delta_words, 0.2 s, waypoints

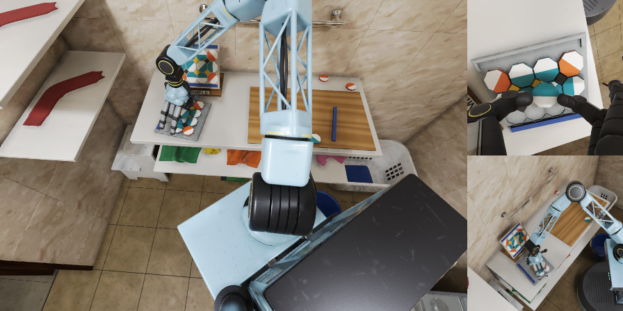R -234 800 666, -3 100 -5, -50 -5 -87, 41, tips 0 -33 158, 30 117 162, 0 31 161, -30 118 162. Camera 854, 0 88 48, 100 0 0

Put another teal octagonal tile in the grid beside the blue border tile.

R left 46 down 13 away 1 tipaway 1 ccw 11 close 15t500502499i500500500m500497499r500500500
